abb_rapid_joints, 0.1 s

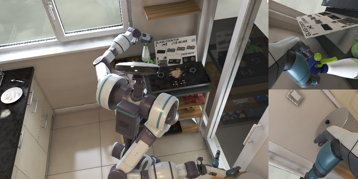R joints -40 -21 67 143 46 -17 89, 83 -616 250, 95 -27 -17, -29 -95 -12, 119, tips 21 -14 152, 30 130 154, 6 130 155. L joints 78 46 -45 69 70 -53 -60, 948 445 239, 48 31 -82, -54 84 0, 44, tips 21 -25 153, 30 -90 155, 6 -90 155. Torso joints 512. Base. Camera -701 -526 1660, 54 39 -74, 51 -86 -8
T_ROB_R: MoveAbsJ [-40.1,-20.9,66.7,142.9,45.8,-16.9,89.0], vmax, fine, tool0;
T_ROB_R: g_MoveTo 119.0;
T_ROB_R: Set_thumb [21.3,-13.6,151.9];
T_ROB_R: Set_index [29.9,129.6,153.6];
T_ROB_R: Set_middle [5.8,130.3,154.5];
T_ROB_L: MoveAbsJ [77.5,46.0,-44.9,68.7,70.0,-52.9,-59.5], vmax, fine, tool0;
T_ROB_L: g_MoveTo 44.0;
T_ROB_L: Set_thumb [21.5,-25.4,153.4];
T_ROB_L: Set_index [30.4,-89.6,154.5];
T_ROB_L: Set_middle [6.0,-90.1,154.8];
Set_torso [512.3];
Set_base [0.0,0.0,0.0];

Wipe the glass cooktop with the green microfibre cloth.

T_ROB_R: MoveAbsJ [-40.3,-20.9,66.6,142.8,46.0,-16.6,89.0], vmax, fine, tool0;
T_ROB_R: Set_thumb [21.3,-13.4,152.0];
T_ROB_R: Set_index [30.0,129.5,153.6];
T_ROB_R: Set_middle [5.7,130.2,154.5];
T_ROB_L: MoveAbsJ [77.8,47.7,-44.3,72.8,69.6,-54.7,-56.0], vmax, fine, tool0;
T_ROB_L: g_MoveTo 50.6;
T_ROB_L: Set_thumb [21.5,-21.4,153.4];
T_ROB_L: Set_index [29.4,-94.6,154.5];
T_ROB_L: Set_middle [6.0,-94.6,154.8];
Set_base [-0.1,0.0,0.0];
